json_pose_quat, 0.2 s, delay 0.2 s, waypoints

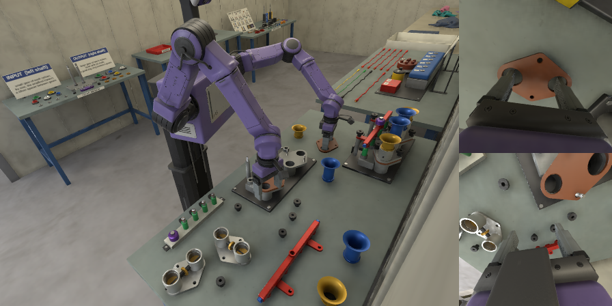R 409 -231 142, 0 0 -100, 47 88 0, 78. L 528 307 15, 0 0 -100, -8 -100 0, 80. Base. Camera 634 -841 781, -41 70 -59, 89 44 -10
{"right": {"position": [0.409, -0.231, 0.142], "rotation": [0.000, -0.244, -0.970, 0.001], "gripper": 0.078}, "left": {"position": [0.528, 0.307, 0.015], "rotation": [0.002, -0.999, 0.039, -0.002], "gripper": 0.080}, "base": [0.000, 0.000, 0.000]}

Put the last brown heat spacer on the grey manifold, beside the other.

{"left": {"position": [0.527, 0.307, 0.014], "rotation": [-0.002, -0.999, 0.044, 0.002], "gripper": 0.040}}
